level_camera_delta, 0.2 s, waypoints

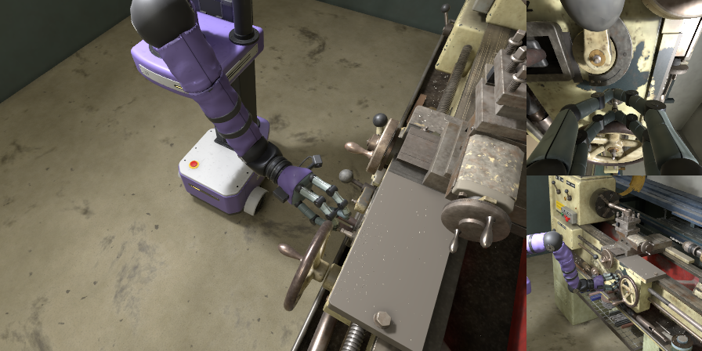R 144 592 303, 70 0 -72, 0 -100 0, 0, tips 18 -7 146, 18 6 146, -18 7 146, -18 -6 146. Camera 1469, -1 82 57, 100 1 0

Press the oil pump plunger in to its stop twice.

R509499491500500500500t500502499i500497498m500496498r500505498
